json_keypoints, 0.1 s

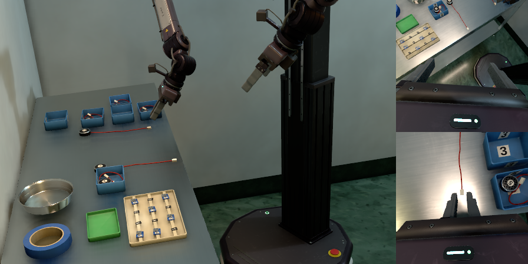R 393 -243 51, 49 -29 -82, -51 -86 1, 18. L 394 299 315, 26 -56 -79, -91 -42 1, 110. Base. Camera 1286 1303 792, -52 -75 -42, -80 59 -7
{"right": {"points": [334.9, -208.4, 149.6, 402.7, -227.0, 50.5, 383.5, -259.7, 50.7]}, "left": {"points": [362.9, 366.4, 409.5, 334.6, 271.5, 315.6, 452.5, 326.1, 314.9]}, "base": [0.0, 0.0, 0.000]}

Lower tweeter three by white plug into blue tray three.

{"right": {"points": [344.3, -212.9, 136.2, 412.2, -232.0, 37.3, 392.4, -264.3, 37.2]}, "left": {"points": [362.9, 366.5, 409.5, 334.6, 271.6, 315.6, 452.6, 326.2, 314.9]}, "base": [0.0, 0.1, 0.000]}
